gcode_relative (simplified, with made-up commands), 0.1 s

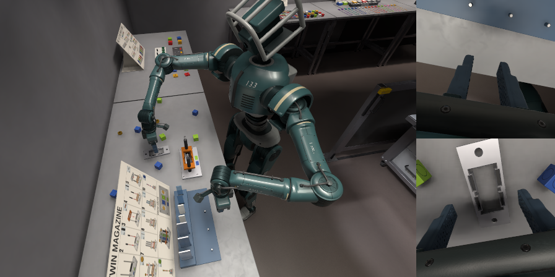R 517 -199 69, 0 0 -100, 23 97 0, 82. L 420 302 147, 0 0 -100, -34 -94 0, 32. Base. Camera 626 581 919, -34 -58 -74, -86 51 -1

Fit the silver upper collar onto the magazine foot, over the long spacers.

T1 G91 G1 X0.5 Y0.2 Z-4.0
